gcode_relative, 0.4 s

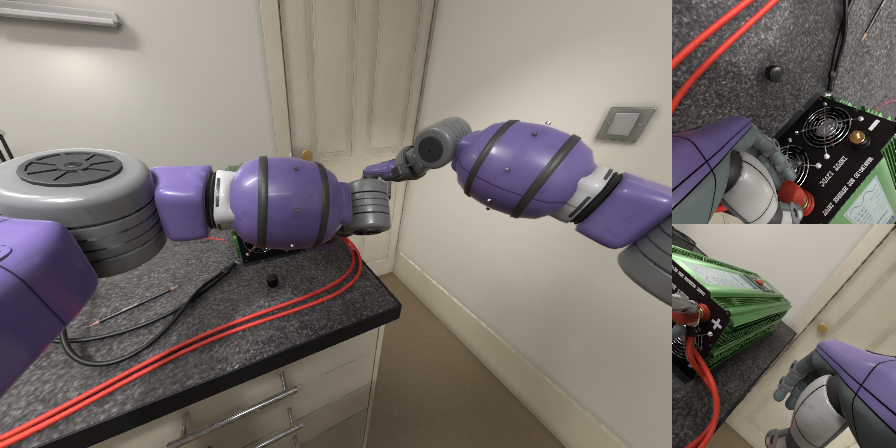R 709 -87 127, 23 10 -97, 81 53 25, 29, tips 15 25 124, 24 70 126, 6 69 125, -10 40 66. L 658 74 115, 91 40 0, 11 -25 96, 22, tips 16 -27 124, 24 -63 125, 5 -64 125, -10 -42 57. Base. Head 0 29. Camera 201 0 348, 88 0 -48, 0 -100 0

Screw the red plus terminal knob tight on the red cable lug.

T1 G91 G1 X0.0 Y0.0 Z0.0 A0.0 B0.0 C0.0 S29.5
T2 G91 G1 X0.5 Y-0.5 Z-0.5 A-45.0 B-17.3 C7.4 S22.4
T2 M100 (index) 0.0 -1.2 0.0
T2 M100 (ring) 0.0 -0.2 1.3
